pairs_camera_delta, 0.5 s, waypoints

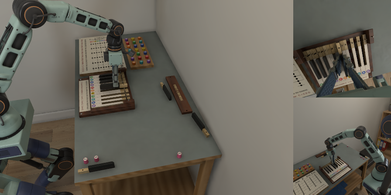R -157 -77 1244, -5 81 59, 21 59 -78, 10. Base. Camera 839, -1 -75 -66

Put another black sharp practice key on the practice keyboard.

position x=+0 y=+10 z=+9 rotation rx=+0.3 ry=+0.1 rz=-0.1 grip=-10 | base forward=+0 left=+1 turn_left=+0.0
